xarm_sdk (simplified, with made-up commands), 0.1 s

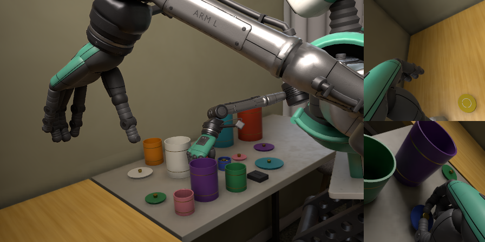R 461 -66 12, 1 4 -100, 23 97 4, 1, tips 18 34 106, 18 57 108, 7 44 69, -10 40 61, -21 40 55. L 356 496 346, -1 -1 -100, -100 -1 1, 96, tips 15 12 123, 21 -106 124, 4 -106 125, -13 -107 122, -28 -104 102. Base. Camera 24 850 477, 47 -85 -26, -88 -46 -8
right.set_servo_cartesian([460.9, -65.8, 12.1, 177.7, 0.2, 166.9])
right.set_gripper_position(13)
right.move_thumb(17.7, 33.8, 106.0)
right.move_index(18.5, 56.9, 107.9)
right.move_middle(6.6, 43.7, 69.3)
right.move_ring(-10.0, 40.2, 61.1)
right.move_little(-21.0, 40.1, 55.1)
left.set_servo_cartesian([356.0, 496.2, 345.9, 179.3, -0.3, -89.6])
left.set_gripper_position(850)
left.move_thumb(15.0, 12.0, 123.1)
left.move_index(21.1, -105.7, 124.2)
left.move_middle(4.0, -106.2, 125.3)
left.move_ring(-12.5, -106.9, 121.5)
left.move_little(-28.1, -104.4, 102.2)
base.move(0.0, 0.0, 0.0)

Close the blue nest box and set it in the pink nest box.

right.set_servo_cartesian([452.6, -85.7, 40.2, 177.7, 0.2, 166.9])
right.set_gripper_position(0)
right.move_thumb(18.2, 36.4, 105.0)
right.move_index(19.5, 52.9, 105.7)
right.move_middle(6.6, 43.7, 66.3)
right.move_ring(-10.1, 40.2, 59.4)
right.move_little(-21.0, 39.9, 53.8)
left.set_servo_cartesian([355.5, 495.9, 346.3, 179.4, -0.3, -89.6])
base.move(-0.1, -0.1, 0.0)
